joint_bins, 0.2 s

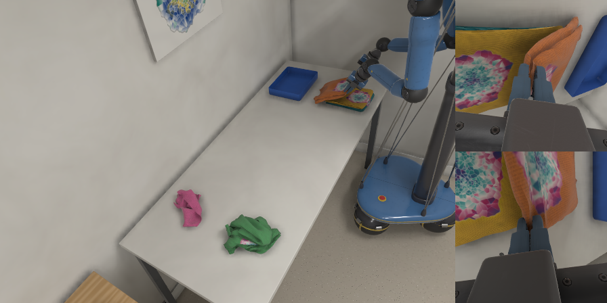R joints -8 -23 111 11 -56 -90, 396 -132 921, 50 24 -83, 85 2 52, 6. L joints -41 -15 105 -16 -62 134, 394 16 920, 52 -12 -85, 85 2 52, 8. Torso joints 842. Base. Camera -103 1650 2086, 49 -55 -68, -82 -54 -16

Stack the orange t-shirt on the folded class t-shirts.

123 116 120 128 150 129 7 114 119 121 117 140 150 20 128 128 128 128
